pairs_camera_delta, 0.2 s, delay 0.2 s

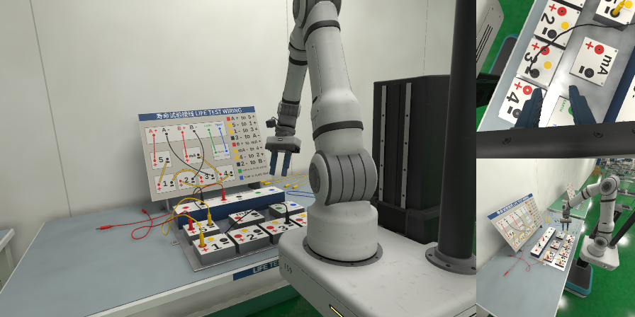R 135 46 938, -19 97 -15, -79 -6 61, 35. Base. Camera 421, -7 -98 -19

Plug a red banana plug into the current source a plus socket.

position x=-107 y=-14 z=+35 rotation rx=+11.7 ry=-5.6 rz=-9.8 | base forward=+0 left=+0 turn_left=+0.0
